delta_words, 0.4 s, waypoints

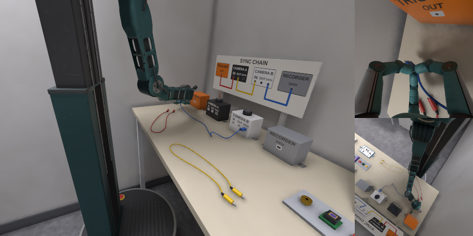R 39 329 1085, -9 70 71, 5 71 -70, 6, tips 0 -10 135, 9 5 136, -12 7 136. Base. Camera 377, 2 38 92, 100 -4 0

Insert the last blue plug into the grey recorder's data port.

R right 5 up 62 near 53 tipaway 15 cw 14 tipleft 15 close 6t500502499i494496496m507497496 B500500500
